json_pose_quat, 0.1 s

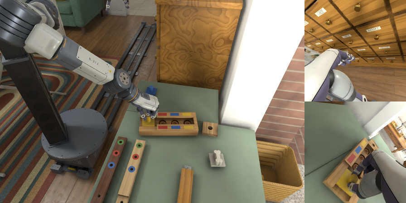R 352 -577 58, -2 -6 -100, 98 -20 -1, 6, tips 15 31 124, 16 59 126, 7 45 63, -10 43 56, -22 42 51. L 442 91 255, 0 0 -100, -100 0 0, 96, tips 15 12 123, 21 -106 124, 4 -106 125, -13 -107 122, -28 -104 102. Camera 146 -1126 693, 27 68 -68, 92 -39 -2
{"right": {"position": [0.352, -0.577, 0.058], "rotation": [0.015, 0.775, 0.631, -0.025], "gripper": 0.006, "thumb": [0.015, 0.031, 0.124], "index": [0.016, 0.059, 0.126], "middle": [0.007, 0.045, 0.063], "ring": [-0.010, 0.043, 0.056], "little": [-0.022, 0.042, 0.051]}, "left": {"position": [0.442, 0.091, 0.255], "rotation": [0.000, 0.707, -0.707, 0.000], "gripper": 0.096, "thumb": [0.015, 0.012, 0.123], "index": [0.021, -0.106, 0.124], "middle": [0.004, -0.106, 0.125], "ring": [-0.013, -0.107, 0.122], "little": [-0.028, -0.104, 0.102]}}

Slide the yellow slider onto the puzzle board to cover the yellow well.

{"right": {"position": [0.351, -0.579, 0.055], "rotation": [0.002, 0.776, 0.631, 0.000], "gripper": 0.000, "thumb": [0.016, 0.037, 0.122], "index": [0.017, 0.053, 0.124], "little": [-0.021, 0.041, 0.051]}}
